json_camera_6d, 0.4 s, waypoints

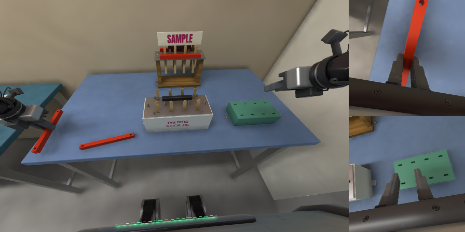R 334 -94 390, -5 0 100, 100 -5 5, 28. L -521 48 481, -3 50 86, 98 -15 12, 15. Base. Head -4 50. Camera 444, 0 -64 -76
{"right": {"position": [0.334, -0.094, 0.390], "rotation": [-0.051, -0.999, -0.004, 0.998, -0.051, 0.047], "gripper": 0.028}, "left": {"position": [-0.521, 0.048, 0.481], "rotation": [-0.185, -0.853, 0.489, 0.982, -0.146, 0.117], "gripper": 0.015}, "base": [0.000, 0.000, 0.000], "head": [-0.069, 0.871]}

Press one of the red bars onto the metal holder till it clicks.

{"right": {"position": [0.334, -0.094, 0.390], "rotation": [-0.051, -0.999, -0.004, 0.998, -0.051, 0.047], "gripper": 0.028}, "left": {"position": [-0.474, -0.011, 0.430], "rotation": [-0.035, -0.863, 0.505, 0.999, -0.029, 0.021], "gripper": 0.000}, "base": [0.000, 0.000, 0.000], "head": [-0.069, 0.871]}
